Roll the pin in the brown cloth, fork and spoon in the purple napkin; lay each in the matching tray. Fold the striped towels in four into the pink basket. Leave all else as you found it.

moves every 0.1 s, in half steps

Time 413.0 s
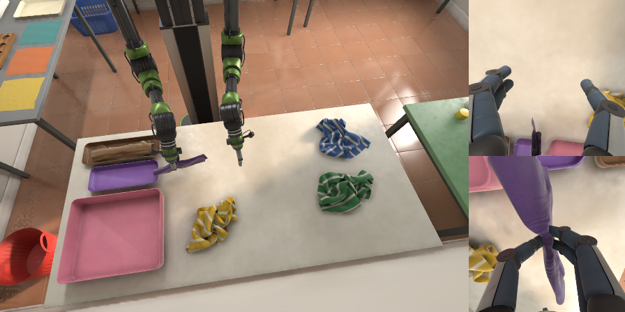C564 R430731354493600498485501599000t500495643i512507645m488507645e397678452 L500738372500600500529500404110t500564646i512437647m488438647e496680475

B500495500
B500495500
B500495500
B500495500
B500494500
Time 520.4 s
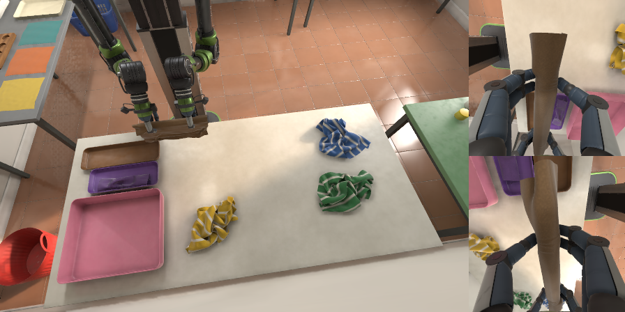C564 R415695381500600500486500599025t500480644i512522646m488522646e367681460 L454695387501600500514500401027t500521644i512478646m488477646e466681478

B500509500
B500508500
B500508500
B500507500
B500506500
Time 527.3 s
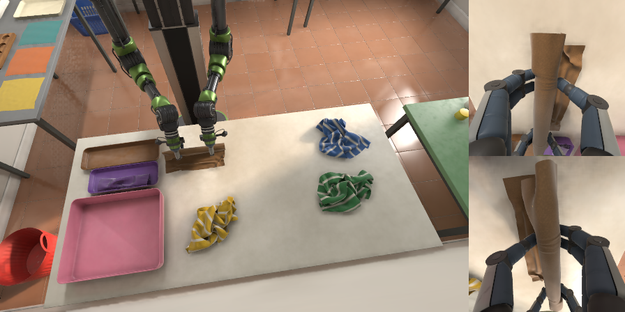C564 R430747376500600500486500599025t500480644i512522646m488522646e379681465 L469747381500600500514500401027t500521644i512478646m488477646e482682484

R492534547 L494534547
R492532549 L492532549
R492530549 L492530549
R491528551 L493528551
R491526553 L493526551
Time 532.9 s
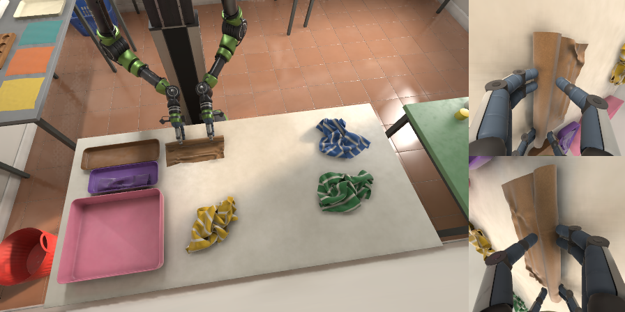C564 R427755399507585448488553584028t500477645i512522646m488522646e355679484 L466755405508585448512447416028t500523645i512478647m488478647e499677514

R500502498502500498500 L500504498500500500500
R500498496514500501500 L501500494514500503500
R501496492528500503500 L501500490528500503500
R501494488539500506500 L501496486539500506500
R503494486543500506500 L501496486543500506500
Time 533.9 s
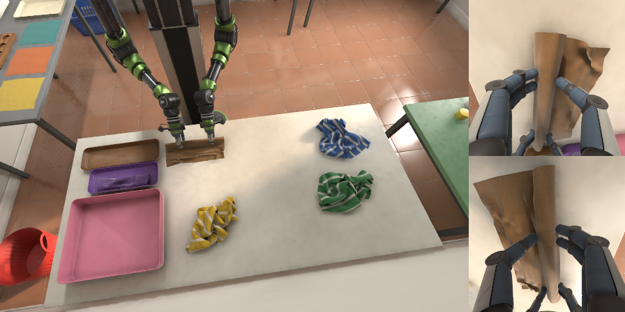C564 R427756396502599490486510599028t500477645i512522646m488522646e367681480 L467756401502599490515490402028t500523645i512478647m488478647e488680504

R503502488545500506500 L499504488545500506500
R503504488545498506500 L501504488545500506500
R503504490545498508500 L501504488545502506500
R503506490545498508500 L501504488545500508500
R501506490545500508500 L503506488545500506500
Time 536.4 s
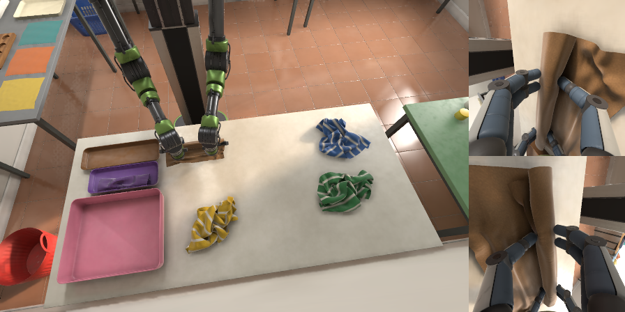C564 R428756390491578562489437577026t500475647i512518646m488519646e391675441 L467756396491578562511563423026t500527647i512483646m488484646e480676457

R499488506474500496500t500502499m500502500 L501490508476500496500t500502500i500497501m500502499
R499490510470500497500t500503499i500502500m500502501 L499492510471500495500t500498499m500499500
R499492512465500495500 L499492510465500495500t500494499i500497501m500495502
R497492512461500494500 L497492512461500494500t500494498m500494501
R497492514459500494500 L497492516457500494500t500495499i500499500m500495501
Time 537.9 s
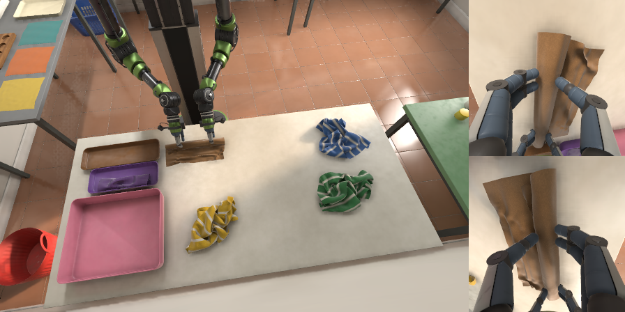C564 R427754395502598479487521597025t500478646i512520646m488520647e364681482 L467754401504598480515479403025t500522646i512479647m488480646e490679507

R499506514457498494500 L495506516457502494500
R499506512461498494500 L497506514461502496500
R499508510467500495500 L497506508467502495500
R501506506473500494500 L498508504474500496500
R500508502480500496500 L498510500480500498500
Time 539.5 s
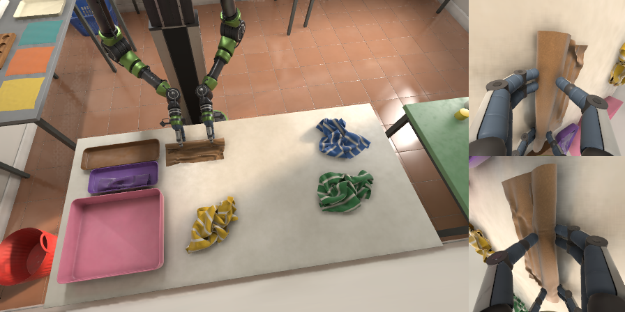C564 R427757397507585447488553584026t500478646i512521646m488520647e357680484 L466756402508585447512447416026t500523646i512479647m488480646e497677512

R501496490t500502500 L501500492
R501496492502500500500t500502499
R499498494512500501500 L502500496514500503500
R501496492528500503500 L501500494529500505500
R501496490539500506500 L503498490541500506500
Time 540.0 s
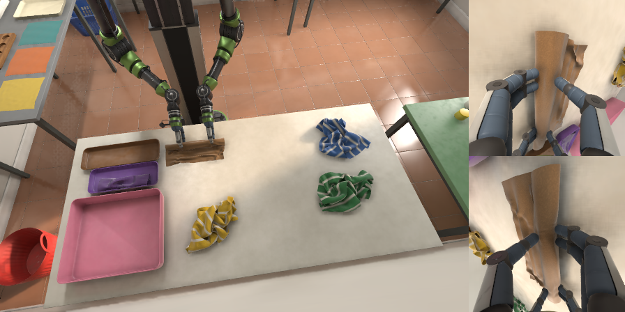C564 R427756395507588453488548587025t500479645i512521646m488521647e359680484 L467756401507588453512452413024t500521646i512479647m488480646e495678512

R503496486545500506500m500500499 L503498488547500508500t500499500
R503496486547498506500 L503500486549500508500
R503498486547498506500 L503500486551500507500
R505500487547498508500t500501500 L501502488551502507500
R505502487547498508500 L501504490551502507500
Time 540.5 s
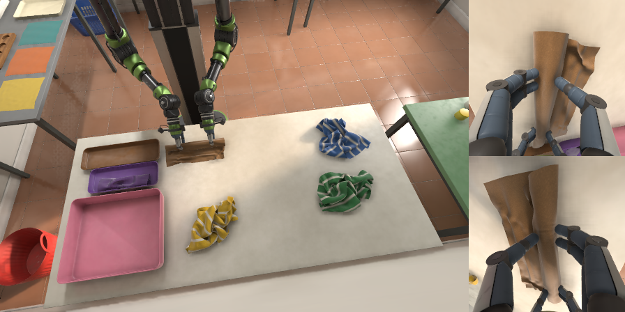C564 R427756393503598481486520597025t500478645i512521646m488521646e367681480 L467755399503598480514480403025t500521646i512479647m488480646e488680504

R503502488549500508500t500500501 L499498486549502508500
R503502488549500508500m500499500 L501498488549500508500
R503502490549500508500 L501502488549500508500t500500499
R503504488547498506500m500499501 L501504488547500508500
R501504488547500506500 L501504488547500508500
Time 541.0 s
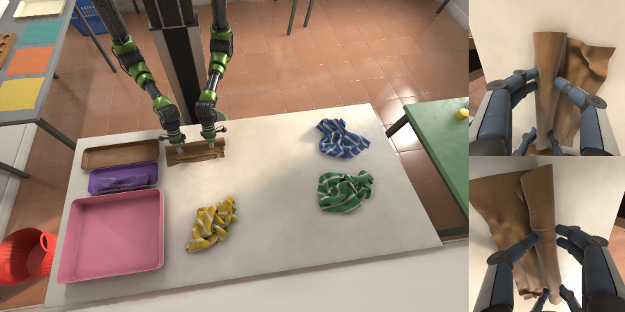C564 R428756391497598519486481597027t500478646i512521647m488522647e378681466 L467756397497598519514520403025t500521645i512479647m488479646e483682486

R501506490547500506500t500501499i500499500m500497500 L501504488547500508500
R501506490547500508500 L501504488547500508500t500501501
R501508490547500508500 L501506488547500506500
R501508490547500508500m500495499 L501508490547500506500t500498500i500503499m500503500
R501508492547500508500t500501500i500497500 L501508492547500506500t500494498i500506498m500505499
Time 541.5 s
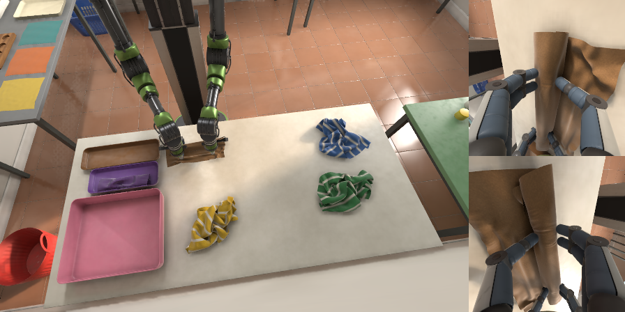C564 R428757389493586551487448585028t500478645i512523647m488524648e388677447 L468757395493585552512552415027t500522646i512479647m488478646e480679464

R500506496535500505500i500497499 L500506496535500505500t500495499i500505499m500504499
R500506500t500504499i500494498m500493498 Lt500497499i500504499
Rt500505499i500493498m500492498 Lt500497499
Rt500504499i500494498m500493498 L498500504500500500500
hold
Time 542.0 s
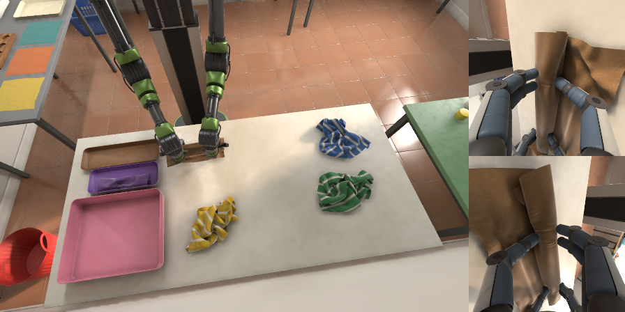C564 R428757388491577564488436576027t500479644i512523647m488523648e393672437 L468757394491576564511565425025t500521645i512479646m488478646e479675453

Lt500497499i500504499
Rt500505499m500492498 Li500504499m500504499
R498502502i500493499 L500500500t500497499
R500496500 L500496498
R500492498498500502500 L499492494t500497499
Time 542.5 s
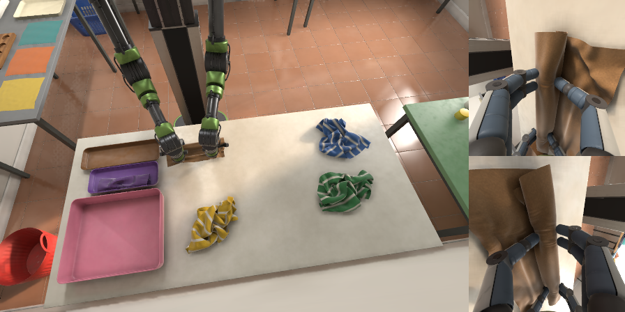C564 R428757388491576564488436576026t500479645i512522647m488523647e393672437 L468757394491576564510565425024t500520644i512479646m488479646e479675453

R500488496496502502500i500494498 L499488494496500498500
R499488494t500504499i500496498m500494498 L501488494494500499500
R500488496494500501500t500502500i500497499m500496499 L500488498492500499500t500501501i500500501m500500501
R500488500492500501500t500497501i500501501m500501500 L500488500490498499500t500504502i500497501m500498501
R500490504488500499500m500502501 L498490502486500499500
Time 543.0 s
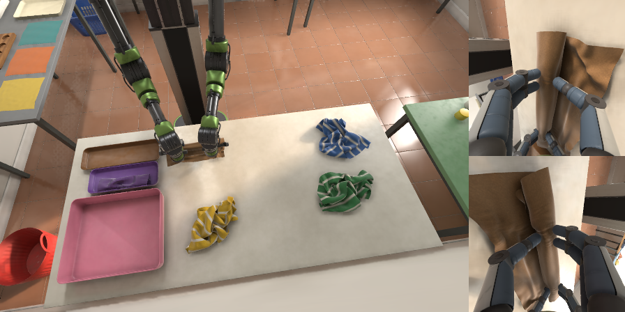C564 R428755386491578561489438578018t500482644i512517646m488517646e392673438 L468755393491579561511562422021t500519645i512482646m488481646e479676455

R498492504488500499500t500498501 L500492504488500499500
Rt500498501i500502501m500503501 L500496504492500499500m500499500
Ri500502500
Rm500502500
Rt500499500
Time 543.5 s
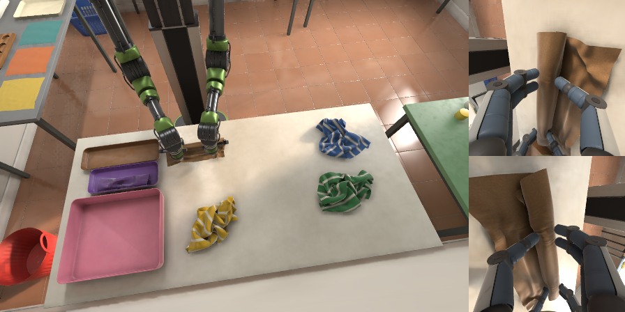C564 R428754387491582557489442581024t500479646i512520647m488520647e391675442 L468754393492582557512557419025t500521646i512480647m488480647e480677459

R500498502498500500500t500498500i500501500m500502500 L500498502498500500500t500501500i500499500m500499500
R499496506486500497500i500501500 L499496506486500497500
R499492510474500496500t500498500i500502500m500502500 L499494510474500496500t500502500i500498500m500498500
R497490512465500493500 L497492514465500495500
R499490514461500494500t500499500i500502500 L497490514463500493500t500502500i500498500m500498500
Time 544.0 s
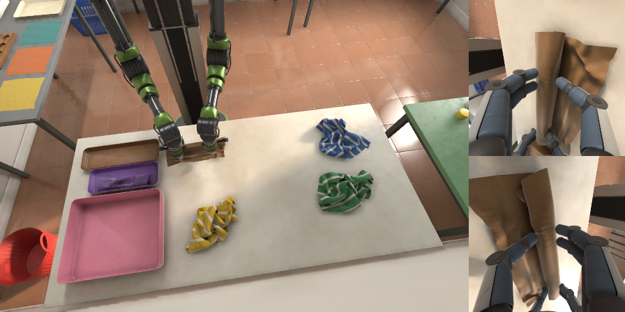C564 R428754387493588547488452587028t500476646i512522647m488522647e387678449 L468754393493588547513547413028t500523646i512478647m488478647e480679467

R497492512461500494500m500501500 L497492514463500493500
R499494512461500494500 L497494512463500493500
R497494510461500494500 L497496512461500496500
R499496512461500494500 L497496512461500496500
R497496514461500494500 L497496512461500496500
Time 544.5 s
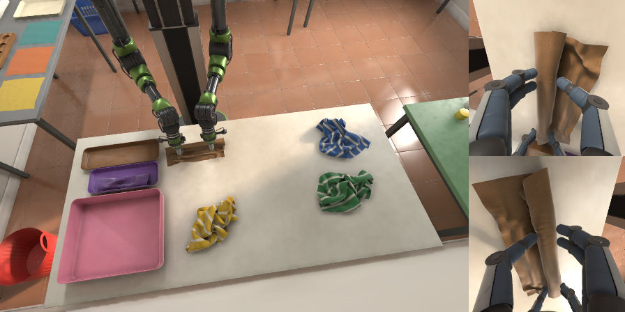C564 R428753389497598521487479597030t500476646i512523647m488523647e379681465 L467753395497598521514521403030t500524646i512477647m488477647e482682485

R497498514461500494500 L499496514461500494500
R497498516459500494500 L499498516459500494500
R497500516457500494500t500502500i500499500m500499500 L497500516457500494500t500499500i500501500m500501500
R497502516455500494500t500501500 L497502516455500494500
R497502516455500494500t500502500 L497502516455500492500
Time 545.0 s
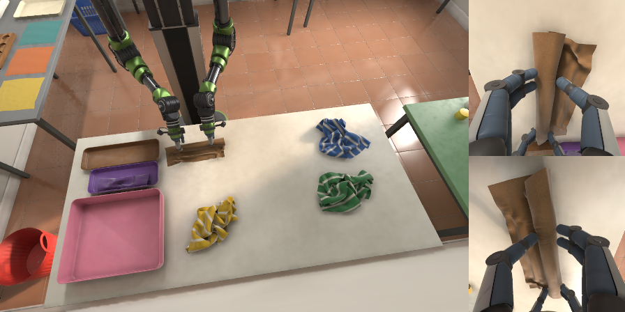C564 R428753391501600490487510599028t500477646i512523647m488523647e369681478 L467753397501600491515491402029t500524646i512477647m488477647e487681501

R497504516455500494500i500498500m500499500 L497504516455500492500t500496499i500503499m500503499
R499504516457498494500i500499500 L495504516457502494500t500499500i500501500m500501500
R499504514461498494500i500498500m500498500 L495504514461502496500t500496499i500503499m500503499
R499504512467498493500i500499500m500499500 L497504510466502497500t500493498i500505499m500505499
R499506508473500494500 L499506506472500497500t500500501i500500501m500501500
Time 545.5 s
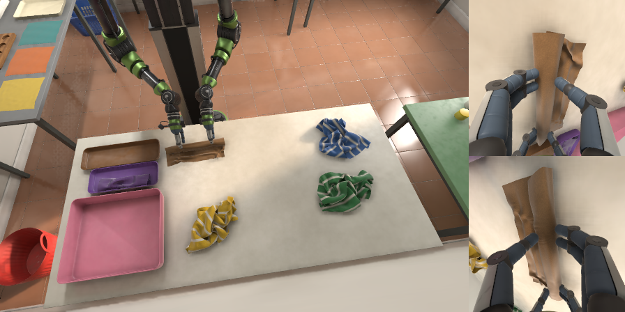C564 R427753393505592462487538591026t500478646i512521647m488521647e361680484 L467753399506592462513462409022t500520645i512480646m488480646e493678511

R498508504478500496500 L498508504478500496500t500502501i500499501m500499501
R500510500482500498500 L500510500484500497500
R502510498488500497500 L500510498488500499500
R502508498492500499500 L500508498492500499500
hold
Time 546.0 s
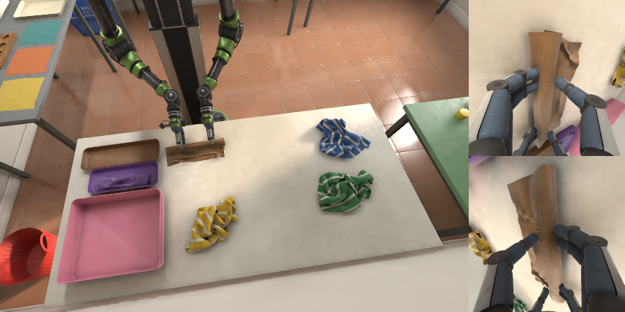C564 R428755393507587451488550586025t500478646i512521647m488521647e359680484 L467755399507587451512451414025t500521646i512480647m488480647e494678512

L500500500
hold
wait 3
R498500500
hold
hold
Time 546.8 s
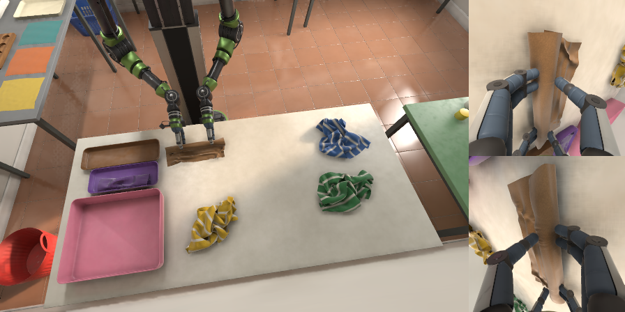C564 R428755393507586450488550586025t500478646i512521647m488521647e360680484 L467755399508587451512450414025t500521646i512480647m488480647e494678511

R500500500
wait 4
L498502500
R500500500m500499500 L498502498500502502500
L500504498
R500500498504500502500 L502502498502500502500
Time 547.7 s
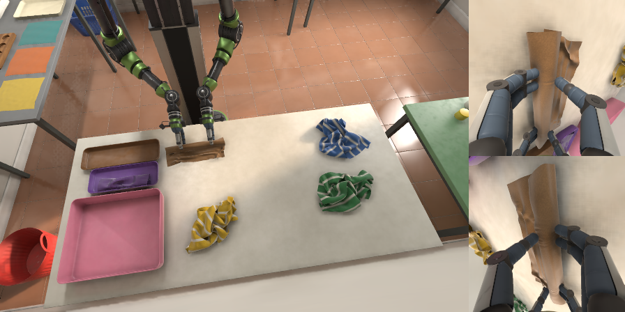C564 R428756392507586450488550586025t500478646i512521647m488521647e360680483 L467756399507587451512450414025t500521646i512480647m488480647e494678511

R500500496518500502500 L502500496516500503500
R499498490533500505500 L503498490530500503500
R501494486543500506500 L503496486541500506500
R503494484545500506500 L501496484545500508500
R505496484547500506500 L501498484547500508500
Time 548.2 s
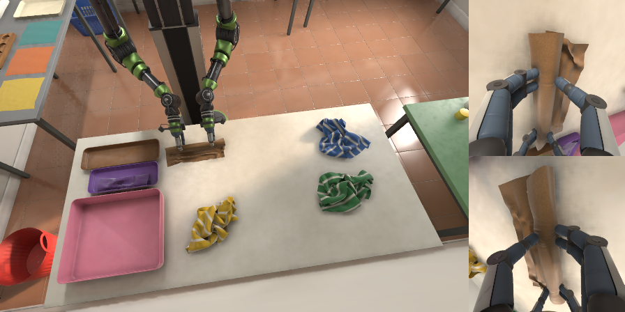C564 R427756391504595470487530594025t500478646i512521647m488520647e365681482 L468756397504595469514469406025t500522646i512480647m488479647e490679507

R505498486547500506500 L499500484549502508500
R503500486547498508500 L499500486549502508500
R503502488547498508500m500501500 L499502486549502508500
R503502488549498508500 L501502486549502508500
R503504488549500506500 L501504486549502508500
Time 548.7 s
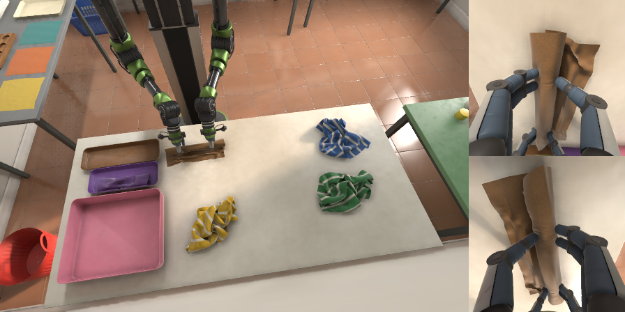C564 R428756388499600504486496599026t500478646i512521647m488521647e375682471 L468756394499600503514503401026t500522646i512479647m488479647e484682492

R503504486549500506500 L501506488549500506500m500501500
R501506488547500508500m500499500 L501506490549500506500
R501506488547500508500 L501506490549500506500
R501506490547500508500t500501499 L501508490547500508500t500499499i500500499
R501506490547500508500 L501508490547500508500
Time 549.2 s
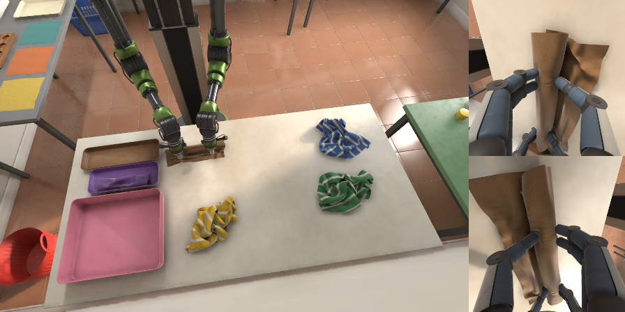C564 R428757386495592538487462592026t500478646i512521647m488522647e386679453 L468756392494593537512538408026t500522645i512479647m488478647e481680471

R501508490547500508500m500498500 L501510492547500506500m500502499
R501508490547500506500t500501500 L501510492549500506500i500501500
R501508490543500506500m500497499 L501508492545500504500t500498500i500502500m500504499
R499504494528500503500t500503499i500495498m500495498 L501504494530500503500t500495499i500505499m500507498
R500502498514500503500t500505499i500493498m500492498 Lt500491497i500508498m500510497
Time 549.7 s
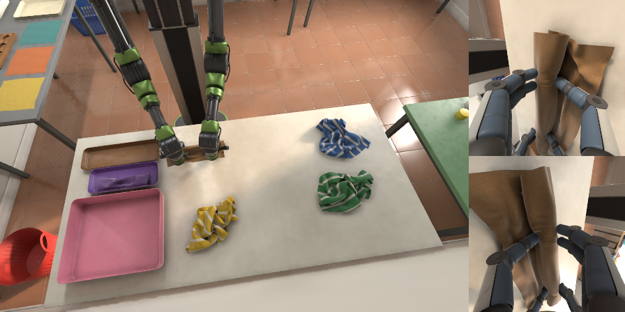C564 R429758384491576565489434575026t500479645i512523647m488523647e395669431 L468757390491576565510565425026t500521645i512478647m488477647e479672447

hold
Rt500506499i500492498m500492498
Rt500506498 Lt500493498
Rt500501500i500497499m500497499 Lm500509498
Rt500505499i500495499m500494499
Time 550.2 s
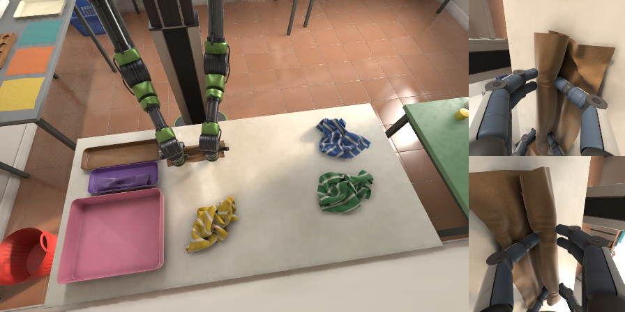C564 R429757384491574566489433573026t500479645i512522647m488523647e396668430 L468758390491574566510567426025t500520644i512478647m488477647e479672446

R499502506m500494498 L499500508
R497500516i500494498 L497500516
R496500524 L496500524t500494498i500507498
R495500531t500504499i500494498 L497500528
R495500531i500495499 L495500531
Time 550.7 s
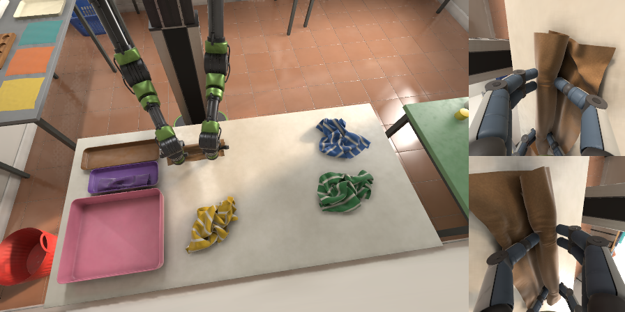C564 R428757387491574566489433573026t500479645i512522647m488523647e394670433 L468757393491574566510567426025t500520644i512478646m488478647e479673449

R495500531 L495500529m500508498
R495502531 L495500529
R495502531 L497500528
R495500531 L495500529
R495500531 L495498529
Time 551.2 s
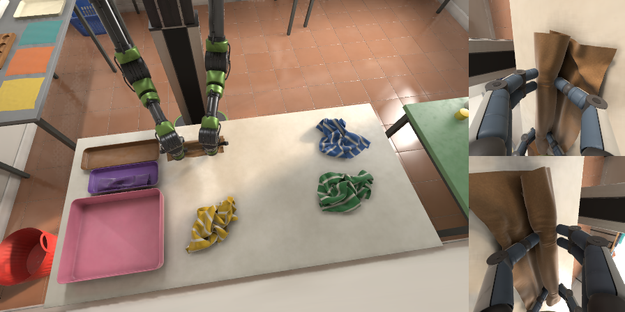C564 R428757392491574566489433574026t500479645i512522647m488523647e392674439 L467757397491574566510567426025t500520644i512479646m488478647e479676456

R495500531 L495500529
R495500531 L497500528
R496500524 L496500522
Rt500504499 Li500505499
hold
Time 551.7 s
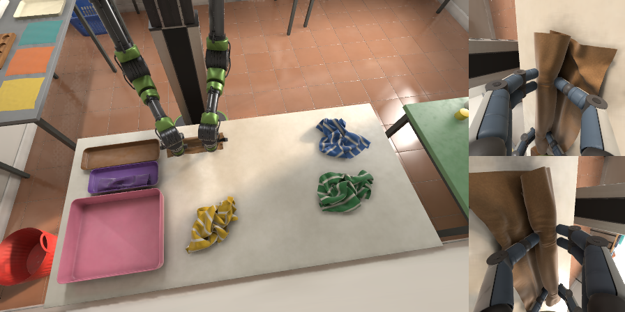C564 R427757397490574566489433574026t500479645i512522647m488522647e390676444 L466757403491574566510567426025t500520644i512479646m488478647e480678461

Rm500495499 L500500504t500495499
hold
hold
Lm500507498
Rt500502500i500497499m500496499 Lt500497499i500503499m500505498
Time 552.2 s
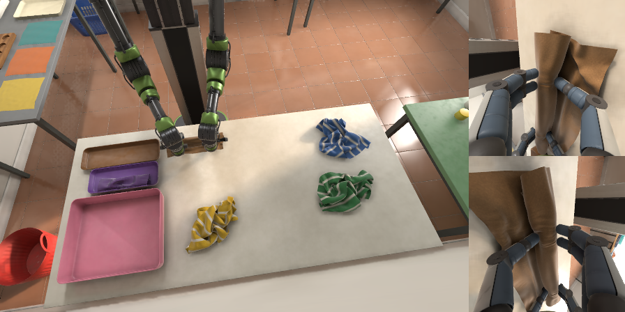C564 R427757397490574566489433574026t500479645i512522647m488522647e390676445 L466757403491574566510567426025t500520644i512479646m488478647e480678461

Rt500498500i500500499m500499499 Lt500502501i500499500m500501500
Rt500496501i500502500m500501500 Lt500504501i500497500m500498500
Rt500496501i500502500m500502500 Lt500505501
Rt500495501 Lt500505501m500498500
Rt500494501 Lt500506501
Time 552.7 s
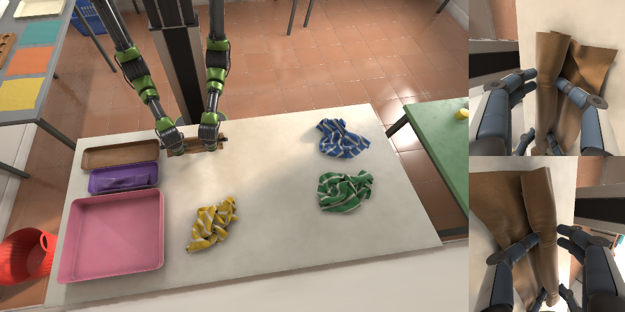C564 R427757398490574566489433574028t500478645i512524647m488524647e390676445 L466757403491574566510567426029t500522645i512476646m488476647e480678461

R500498500t500493501 L500498500
R500496500498500500500 L500494498498500500500t500506501
R500490496494500499500t500493501 L500490496494500499500t500507501
R500486496492500499500 L502486496492498499500
R500484496490500499500t500495501 L500484498490498499500
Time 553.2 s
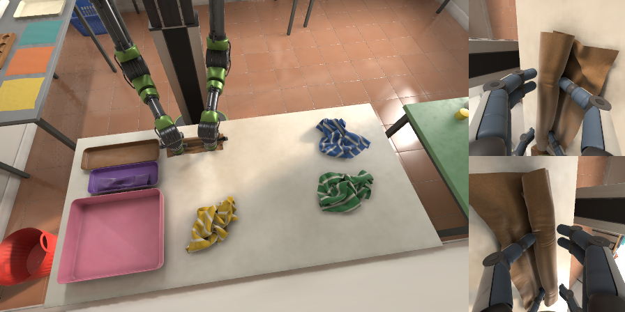C564 R427756397491576564489435576035t500472646i512524647m488524647e389676446 L466756402491576564511564424035t500528646i512476646m488476647e480678462

R502484498488500497500t500499500 L500484500488500497500t500501500
R500486502482500498500t500502500 L500488504482500498500t500497500
R499490506476500496500t500503500 L499490506478500496500
R499492510470500497500t500503500 L499490508469500495500t500497500
R499492512465500495500 L497492510465500495500
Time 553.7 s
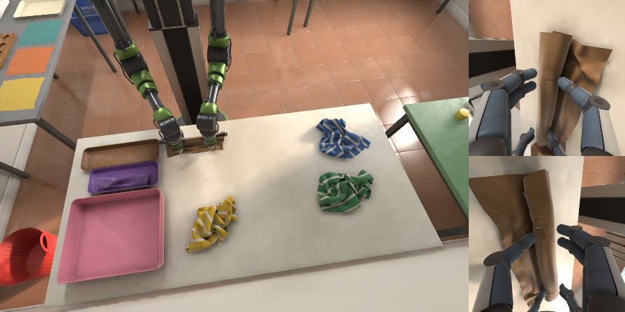C564 R427754397492584553488446584033t500474646i512524647m488524647e385679454 L466754402492584553512554417033t500526646i512476646m488476647e481680471

R499492514459500494500 L497492514459500494500
R497492514455500492500t500501500 L497492516455500494500t500499500
R497494516453500492500 L497492516453500492500
R495494516453500494500i500499500m500499500 L497494516453500492500t500498500i500501500m500502500
R497496516455500494500t500501500 L497496514455500494500t500499500m500501500
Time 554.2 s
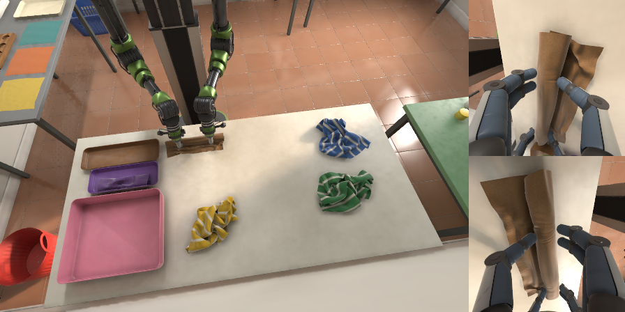C564 R426753399497598521486479597032t500475646i512524647m488524647e375682471 L466753405497598521514521403031t500525646i512476646m488476647e484682491

R497498516457500494500t500502500 L497498514457500494500t500498500
R497498514457500492500t500501500m500499500 L497500514457500494500t500499500
R497500514457500492500t500501500i500499500 L497500516455500494500t500498500m500501500
R497502516455500492500m500499500 L498500518455500494500t500499500i500501500
R498502518455500494500t500502500 L498500518453500494500i500501500
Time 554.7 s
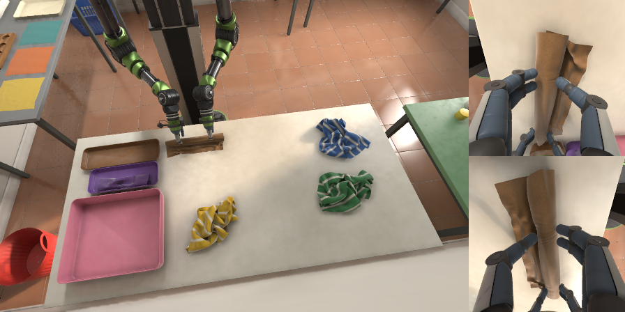C564 R426753401501599489486511598029t500476646i512523647m488523646e364681483 L466753407502599489515489402028t500523646i512477646m488477647e490679508

R498502518455500494500t500505498i500497499m500497499 L498504518455500494500t500496498i500503499m500503499
R499502516457500494500t500501500i500499500m500500501 L497504516457502494500t500499500i500500501m500501500
R499504514459500494500t500504499i500497500m500498500 L497506514461502494500t500496499i500502500m500503499
R499506510465500493500t500505499i500495499m500496499 L497506510465502495500t500502500i500499500m500499500
R499506506471500495500t500499500i500499500m500499500 L497506506470500497500t500501500i500501500m500501500
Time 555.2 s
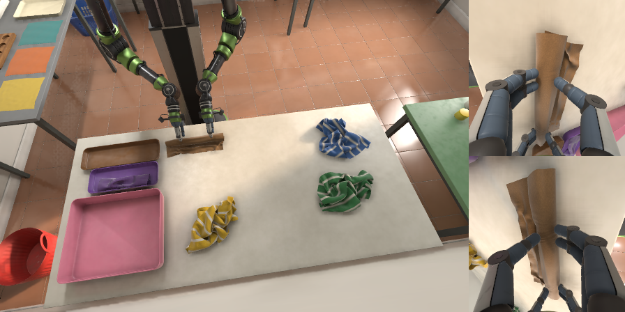C564 R426754403505592461487540591020t500482644i512519646m488520646e354679486 L466754409506592461513461409024t500520645i512479646m488479646e498676516

R498508504478500496500i500501500 L498506504476500498500t500502501
R502510500482498498500 L498508498482500498500
R502512498486498497500 L500510498486500497500
L500508496
L500504498
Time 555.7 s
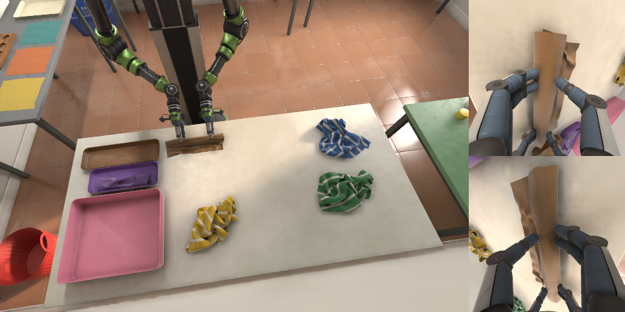C564 R426755403507587451487550586025t500478645i512520646m488520647e353679485 L466755409507587451512450414025t500522646i512479647m488480646e501676515

hold
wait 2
R500500500500502500500 L500500500
R500500498 L500502500
L500504498
hold
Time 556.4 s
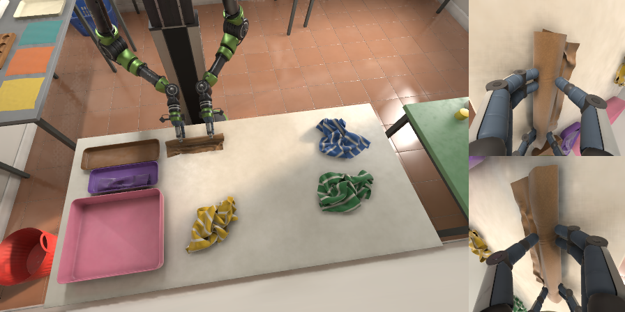C564 R426756403507587451488550586025t500478645i512520646m488520647e353679485 L466756408507587451512450414025t500522646i512479647m488480646e500676515

R500500496508500503500 L502500496510500503500
R499498490524500504500 L501498490524500504500
R501494486537500507500 L503496484537500507500
R503494484545500506500 L502498482543500506500
R504496482547500506500 L502498482547500508500
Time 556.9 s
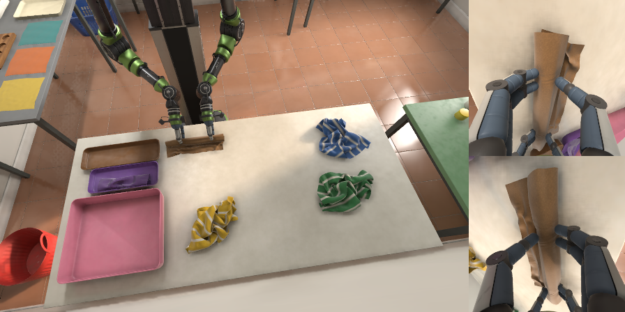C564 R426755401504594466487534593025t500478645i512520646m488521647e357679485 L466756406505594466514466407026t500522646i512479647m488480646e495677514

R504496480547500506500 L500498480547502508500
R504498482547500506500 L500500482549502508500
R504500482547498506500 L500502482547502508500
R505502484547498508500 L500502482549502508500t500499499
R502502482547498508500 L500504482549502508500
